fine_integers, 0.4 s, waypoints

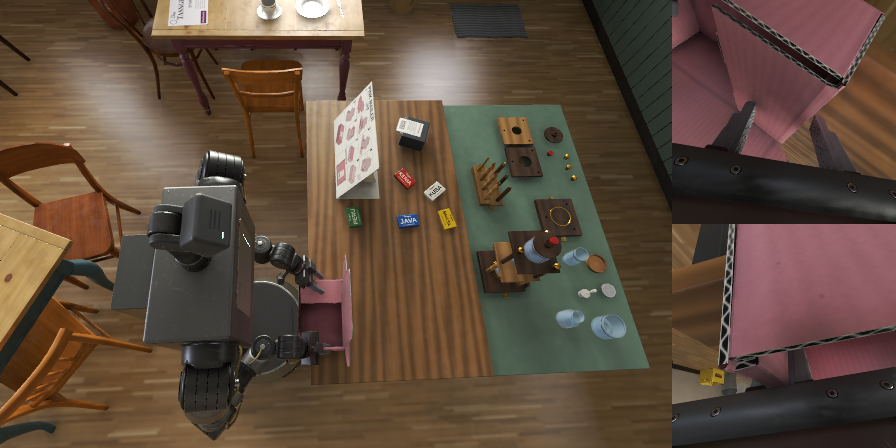R 339 -168 820, 60 -1 -80, 2 100 0, 9. L 328 66 865, 62 -34 -70, 1 90 -43, 62. Base. Camera 308 -255 2249, 6 38 -92, 100 -6 4
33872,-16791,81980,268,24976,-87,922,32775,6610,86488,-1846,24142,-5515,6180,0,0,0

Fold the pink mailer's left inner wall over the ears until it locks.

33844,-16708,81878,75,24822,-3,0,32903,6572,84004,-621,24670,-1809,5881,-9,0,2
